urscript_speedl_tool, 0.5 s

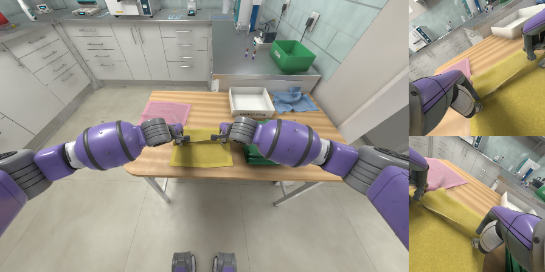R 77 491 357, -8 100 -1, -4 0 100, 0, tips 16 39 123, 16 57 124, 7 45 63, -10 44 55. L -102 490 351, 9 100 -1, -2 -1 -100, 0, tips 16 -38 123, 16 -57 124, 7 -45 63, -10 -43 56. Base. Head 0 52. Camera 1308, 0 78 62, 100 0 0

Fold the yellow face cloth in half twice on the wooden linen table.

speedl(in_tool([0.004, 0.030, -0.076, 0.00, 0.00, 0.00]), a=5) # right
rq_move(255) # right
set_thumb([0.000, 0.000, 0.000]) # right
set_index([0.000, 0.000, 0.000]) # right
set_middle([0.000, 0.000, 0.000]) # right
set_ring([0.000, 0.000, 0.000]) # right
speedl(in_tool([0.004, -0.031, -0.074, 0.00, 0.00, 0.00]), a=5) # left
rq_move(255) # left
set_thumb([0.000, 0.000, 0.000]) # left
set_index([0.000, 0.000, 0.000]) # left
set_middle([0.000, 0.000, 0.000]) # left
set_ring([0.000, 0.000, 0.000]) # left
set_base([0.000, 0.000, 0.000])
set_head([0.00, 0.00])
